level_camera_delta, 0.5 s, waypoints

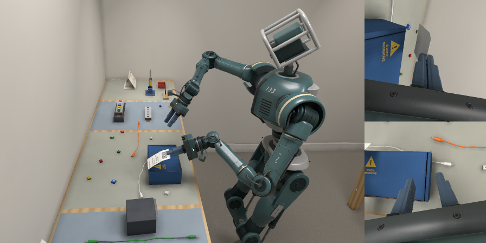R -31 699 1324, -53 82 -22, -39 -1 92, 36. L -14 743 1107, -94 31 -15, -31 -95 -5, 0. Base. Camera 906, 3 46 89, 100 -6 0

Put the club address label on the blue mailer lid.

R501499500499500500500 L507501596500502500500 B500500500
